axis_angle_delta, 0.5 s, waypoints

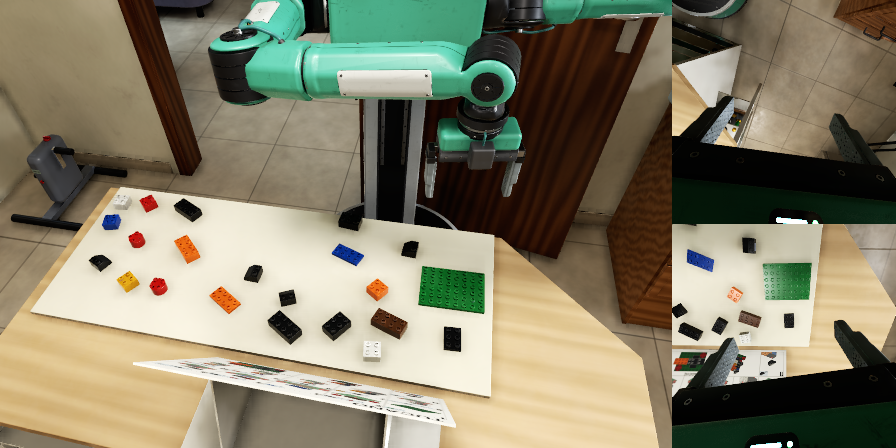R 583 76 305, 0 0 -100, 0 100 0, 110. L 353 545 313, 0 0 -100, 0 100 0, 110. Base. Camera 1188 -89 877, -68 -5 -73, -3 100 -5

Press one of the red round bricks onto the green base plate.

right position: 0.0 0.0 0.0; rotation: 0.75 -0.67 0.01 0.1
left position: 3.7 -6.0 -7.4; rotation: -0.71 -0.06 -0.70 13.6
base: 0.0 0.0 0.0
